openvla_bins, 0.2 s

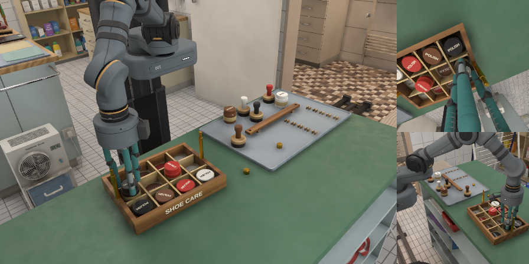R -179 132 812, 4 85 53, -56 46 -69, 43. Base. Camera 602, -5 -85 -53

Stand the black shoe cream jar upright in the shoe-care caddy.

128 130 130 128 128 128 80 128 128 128
